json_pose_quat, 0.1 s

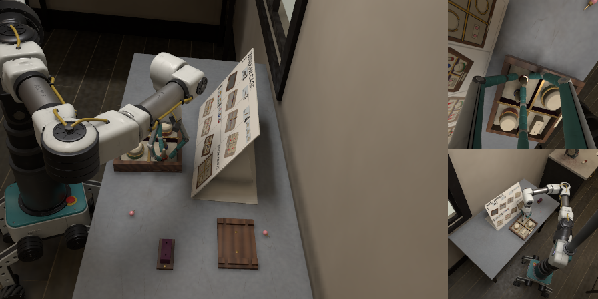R 383 -344 858, -3 0 -100, -88 48 2, 28, tips 0 -20 199, 18 11 200, -18 10 199. Base. Camera 124 -1174 1707, 36 64 -68, 92 -38 12
{"arm": {"position": [0.383, -0.344, 0.858], "rotation": [0.011, 0.509, -0.861, -0.006], "gripper": 0.028, "thumb": [0.000, -0.020, 0.199], "index": [0.018, 0.011, 0.200], "middle": [-0.018, 0.010, 0.199]}, "base": [0.000, 0.000, 0.000]}

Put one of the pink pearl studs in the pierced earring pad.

{"arm": {"position": [0.379, -0.348, 0.889], "rotation": [0.011, 0.513, -0.858, -0.007], "gripper": 0.029, "thumb": [0.000, -0.021, 0.199], "index": [0.017, 0.010, 0.199], "middle": [-0.018, 0.011, 0.199]}}
